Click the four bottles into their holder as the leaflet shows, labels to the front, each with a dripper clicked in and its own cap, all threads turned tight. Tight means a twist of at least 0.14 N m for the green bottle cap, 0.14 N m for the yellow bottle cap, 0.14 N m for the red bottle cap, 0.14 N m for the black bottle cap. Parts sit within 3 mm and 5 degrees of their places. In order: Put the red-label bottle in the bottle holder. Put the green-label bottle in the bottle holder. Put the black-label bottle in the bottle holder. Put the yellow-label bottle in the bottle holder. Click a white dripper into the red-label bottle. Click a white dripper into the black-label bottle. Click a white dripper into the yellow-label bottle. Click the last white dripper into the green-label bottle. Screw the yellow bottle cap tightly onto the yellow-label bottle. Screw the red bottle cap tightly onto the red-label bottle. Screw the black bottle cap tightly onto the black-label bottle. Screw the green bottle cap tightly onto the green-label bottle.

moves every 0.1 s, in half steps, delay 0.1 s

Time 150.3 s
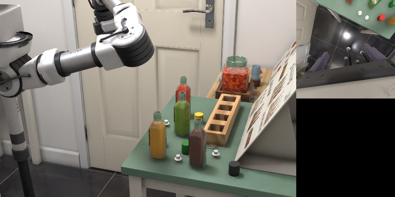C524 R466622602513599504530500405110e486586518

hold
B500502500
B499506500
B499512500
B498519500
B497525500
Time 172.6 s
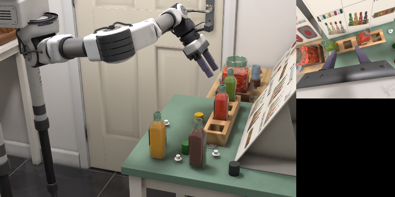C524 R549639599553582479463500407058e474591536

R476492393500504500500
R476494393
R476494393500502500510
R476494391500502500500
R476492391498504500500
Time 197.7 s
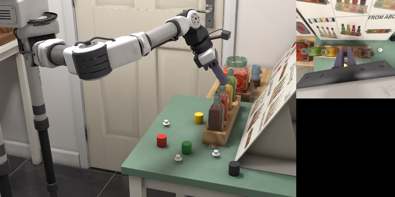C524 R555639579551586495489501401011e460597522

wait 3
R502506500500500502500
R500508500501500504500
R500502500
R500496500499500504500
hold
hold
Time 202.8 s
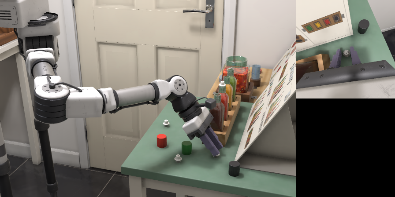C524 R545676534556579477460501408028e432620508

hold
hold
hold
hold
hold
R502480502500498500500
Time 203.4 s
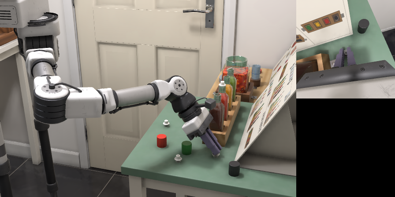C524 R545676534556580476459501409011e432621508

R501456508500496500500
R503426521500494500500
R503406533500492500500
R506394541500490500500
R505392543500492500500
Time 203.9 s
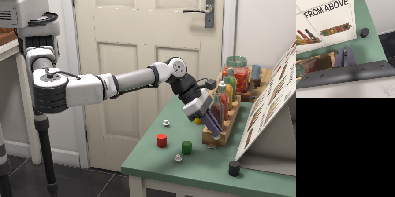C524 R545660539557580479464501407011e433614508

R507392548500492500500e521436509
R508394552500490500500
R511408560500490500500
R510430566500492500500
R509468560500492500500
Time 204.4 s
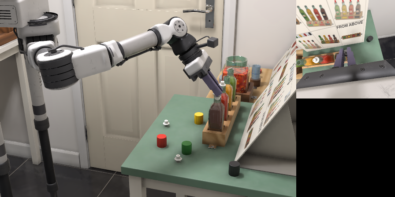C524 R548634552558579483472501404011e439598511

R507500544500492500500
R505518523
R502520510
R500512502500498500500
hold
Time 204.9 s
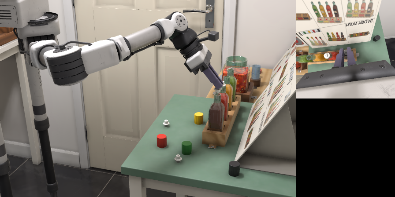C524 R549635560559580486476501403011e444597513

hold
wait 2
R500504498
R500512498
R500520498
R500526500
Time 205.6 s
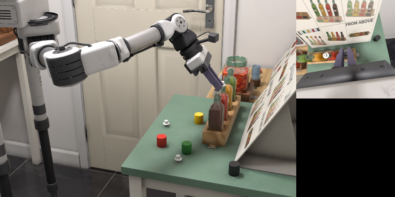C524 R549636560559580486476501403011e444598513

R500526500
R498526500
R498530500
R500526500
hold
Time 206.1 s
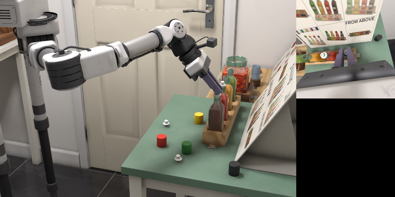C524 R549639560561578486477501403011e443600512

hold
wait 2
R502506498501500504500
R500508498501500506500
R500502498
R500498500
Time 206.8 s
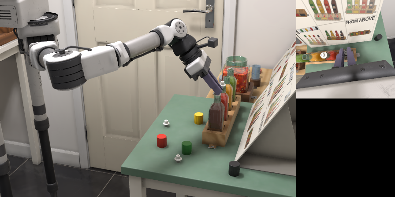C524 R549639560559579487477501403011e444600512

R500496500
hold
hold
R500498498500502500517
R500500498
hold
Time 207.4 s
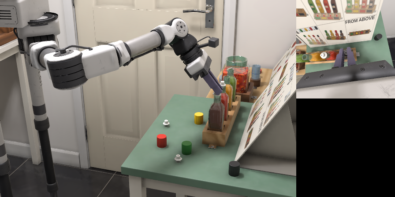C524 R549639560558580486476501403011e444599513

hold
hold
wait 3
R492488501500502500500
R480478497500504500500
R461480490500508500500
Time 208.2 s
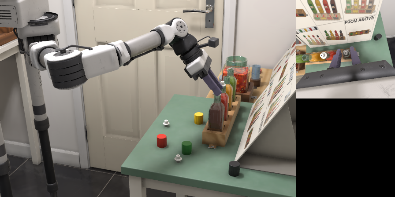C524 R548638560558580486475501403028e444599513

R444496479500512502500
R437518464500514502500
R435536450500514502500
R439554438502514502500
R446562433502514502500
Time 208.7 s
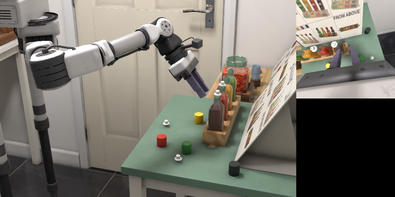C524 R535639553556580480466500406028e432599508

R452564430500514502500
R452564428500512502500
R452566430500512502500
R455566436502514502500
R465564454502512502500
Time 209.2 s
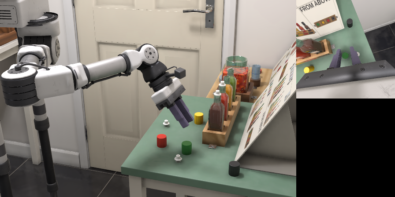C524 R522655535552581474455501411028e414608504

R478556472500510500500
R488540486500506500500
R497522495500504500500
hold
hold
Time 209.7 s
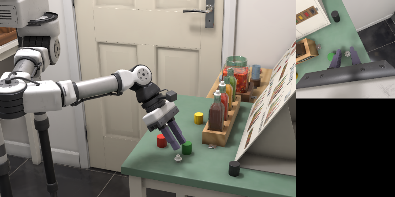C524 R516667528550582471448501414028e407615504

R500500500
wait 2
R500512500
R500526500500500502500
R500538500
R500538502
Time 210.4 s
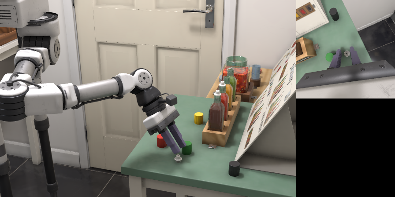C524 R516671528549582471448501415028e408616504

R500528502
R500514500
R500506498
hold
hold
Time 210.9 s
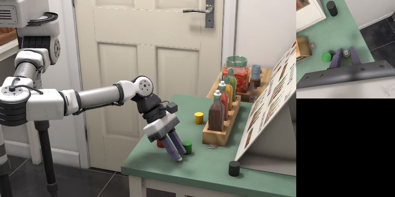C524 R516676528549582471448501415028e408620505

R500500500500500500472
hold
R500502500
hold
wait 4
R501482504500498500500e502482498
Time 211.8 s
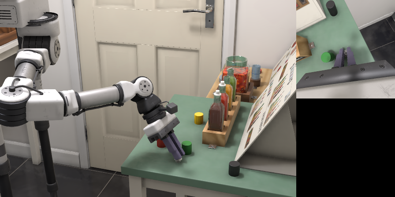C524 R516676528549582471448501415011e408620505

R504464511500494500500
R514440526500488500500
R524428544500484500500
R533426562500484500500
R539432575500484500500
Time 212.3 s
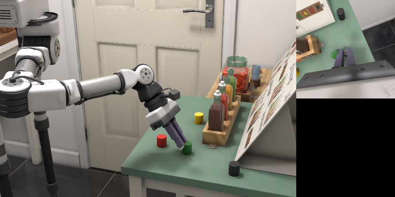C524 R519666533551582474454500411011e411613504

R542438583500484500500
R544444586500484500500
R543448588500486500500
R543452590500486498500
R545454590500484498500
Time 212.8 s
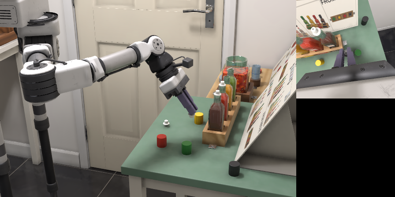C524 R529650554554582481467500406011e429605507

R547454588502482500500e580468534
R551454587500484500500
R556458585500484500500
R560460582500484498500
R565462577502484498500
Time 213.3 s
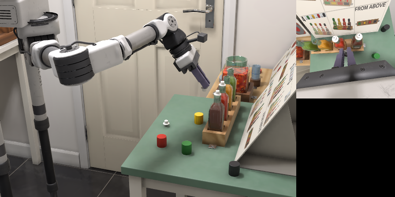C524 R542638577556582489481500402011e450597516

R572466574500484498500
R572476570500482500500
R558496555500482500500
R541512537500484498500
R522518517500490498500
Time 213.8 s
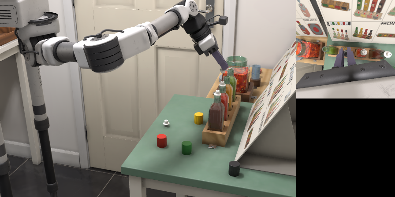C524 R559632595557582498496500400011e467594529

R509516507500494500500
R502510502500496500500
R500504500
hold
hold
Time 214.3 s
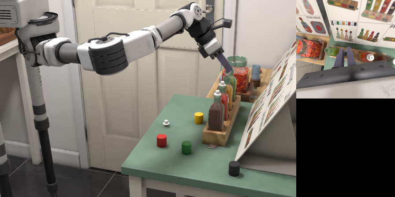C524 R562635597557582501502501400011e469597530

hold
R500504500
R498512498
R498520498
R498524500
R500526500
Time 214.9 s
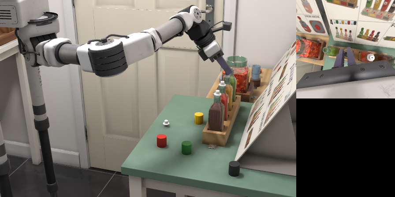C524 R562637597558582502502501400011e469598529

R500528498
R500528498
hold
hold
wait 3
R502506498499500504500
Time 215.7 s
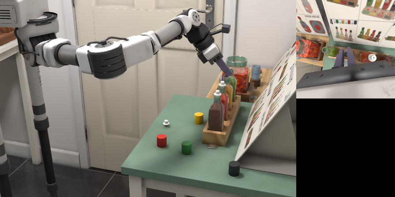C524 R562639597560580502502501400011e469600529

R500508498499500506500
R500502498
R500496498
hold
hold
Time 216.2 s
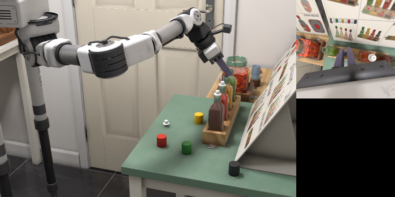C524 R562639597557582502502501400011e469599529

R500496498500500500517
R500498498
hold
hold
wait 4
R490492500500502500500
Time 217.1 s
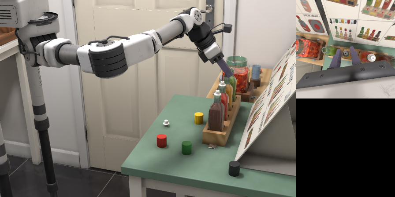C524 R562639597557582502502501400028e469599529

R476484500
R452492499500502500500
R430510497500504502500
R414530493500504502500
R407544486500504502500
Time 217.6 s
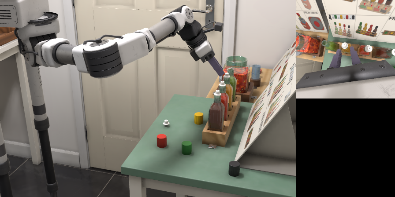C524 R553638597557582500500501400028e465597526

R408554480500504502500
R409558476500506502500
R409556472
R409554472502504502500
R411556474502504502500
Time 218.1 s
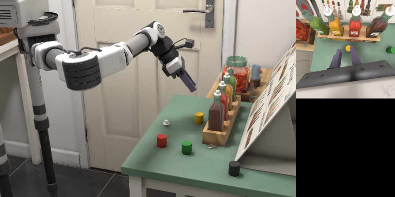C524 R529651592557582498496500400028e451603515

R415560477499504504500
R436558482499504504500
R459554490500504502500
R479540495
R490526498
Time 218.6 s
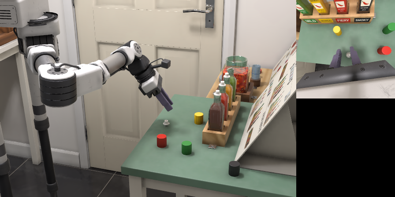C524 R511665587555583496492501400028e437611509

hold
hold
hold
hold
hold
R500512498
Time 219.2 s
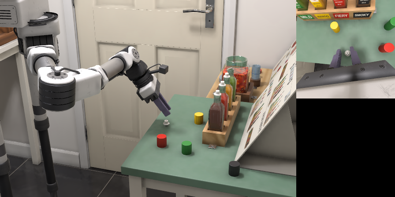C524 R510668587555583496492501400028e437613509

R500526498
R500536498
R500536500
R500528500
R500516500500500500472
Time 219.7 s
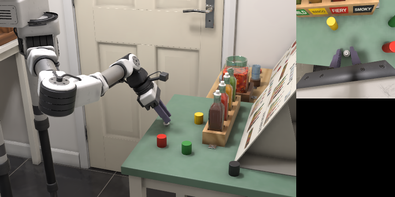C524 R510675586555584496492501400028e436616509

hold
R500502500
R500502500
hold
hold
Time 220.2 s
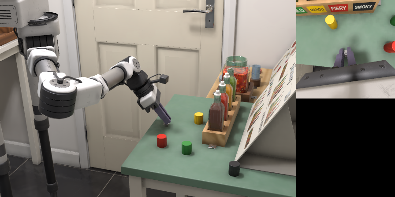C524 R510676586555583496492501400011e436618509

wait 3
R506482503e508482501
R513462508500498502500
R536440518500494502500
R560430529500492500500
R577428538500492500500
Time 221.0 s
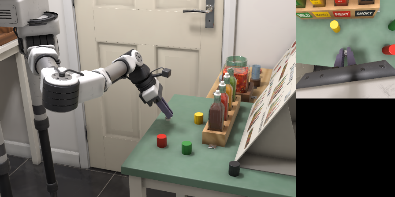C524 R513670588554584497494501400011e440613510

R582434543500492500500
R586434544500492498500
R586434544500492498500
R586434544500492498500
R584434543500492498500
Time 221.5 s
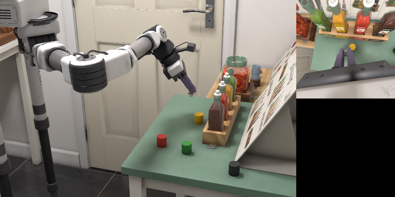C524 R534652598554584501501500400011e458604520

R586434544500492498500
R588436544500494500500
R590444544500494500500
R586454544500492498500
R573476536500492498500
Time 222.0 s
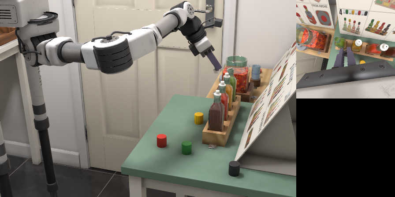C524 R557636609554584504507500400011e474596534

R555498525500494498500
R530516513500496498500
R511518506
R502510500500498500500
R500504500
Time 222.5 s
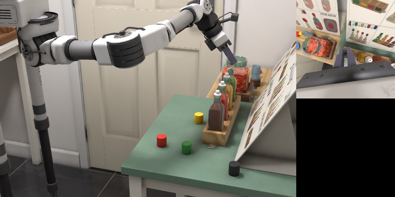C524 R569635615554584507512501401011e480597543

hold
hold
hold
R500504502
R498512502500500498500
R497520504
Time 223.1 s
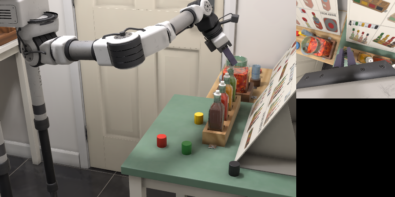C524 R569636615554584507513501401011e480597543

R498524502
R500526500
R500524500
R500528500
R500526500
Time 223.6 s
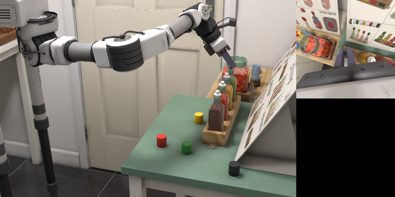C524 R569639616556582508513501401011e480599542

hold
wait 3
R502506500500500502500
R500508500499500504500
R500504500
R500498500
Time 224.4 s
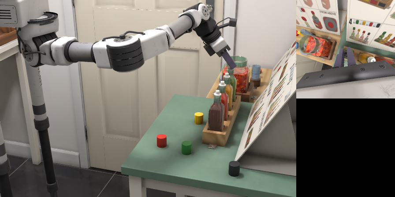C524 R569639616556583508513501401011e480599542

R500496500
hold
hold
R500498500500500500517
hold
R500500500
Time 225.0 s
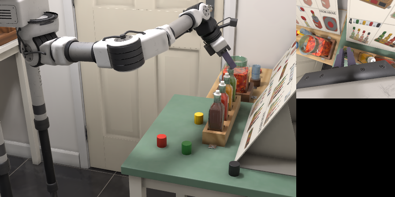C524 R569639616555583508513501401012e480599542

hold
hold
hold
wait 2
R496492501499486504500
R490486500499466508500
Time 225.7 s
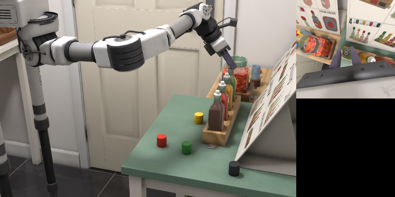C524 R569639616555583508513501401028e480599542

R477482492496442514500
R462486482493422517500
R449496474489408517500
R442508467487402516500
R436518466484402514500e494528489
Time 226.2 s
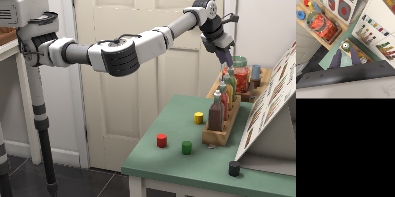C524 R561636613535589528562500422028e476601536

R435524464480402511500
R436530466479402507500
R441534465477402505522
R445538463478402501500
R453538464478402497500
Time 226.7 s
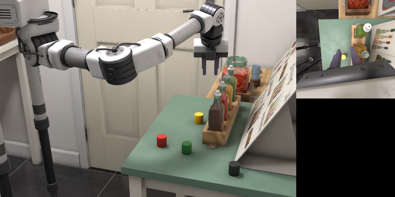C524 R546642604501596528600499497028e475606535

R463542462479404493500
R474546462479404491500
R481560463482408487500
R491572466486414486500
R497576477492434489500
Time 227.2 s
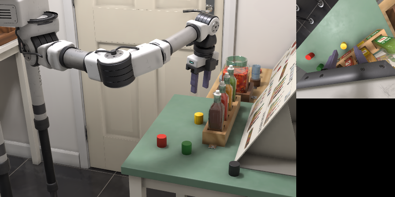C524 R537653594494600507568499574050e473608532

R500568488495458493500
R501548496497478495500
R500528498499490496500
R500512500500496498500
hold
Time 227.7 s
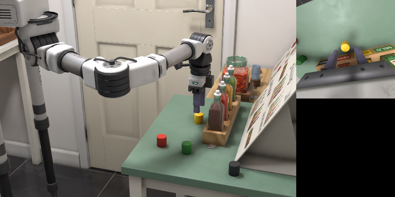C524 R536668591499600501537500593050e471614530

hold
hold
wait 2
R500512498e502512502
R501526496e498520500
R501536496
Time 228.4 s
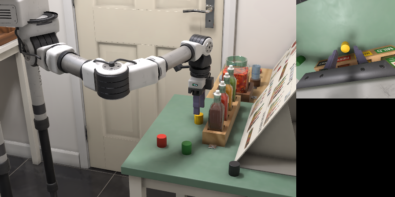C524 R536670591499600501537499593050e471615530

R500536498498500498500
R500528500
R500516500500500500460
R500506500500500500460
R500502500500500500460
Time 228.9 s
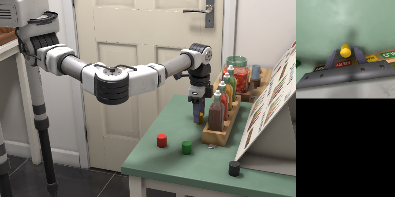C524 R536677591500600501537499593049e470619530

R500502500500500500460
R500500500500500500471
hold
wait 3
R502484500500496500500
R502462502500490500500
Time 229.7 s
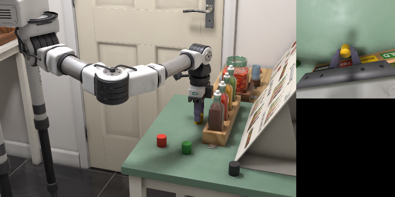C524 R536677591500600500536500593029e470619530

R505432505500482500500
R511410510500478500500
R518396513500474500500
R522394516500472500500
R528394512500472500500e522452528
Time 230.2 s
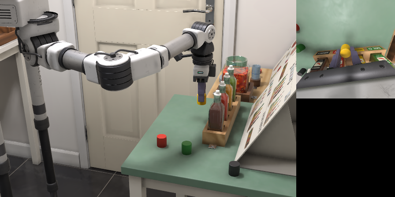C524 R539656593500600500519500598029e473609532

R535398511500472500500e525438536
R547406511500470500500e526428544
R557416511500468500500e528436553
R563440512500470500500
R563470510500472500500
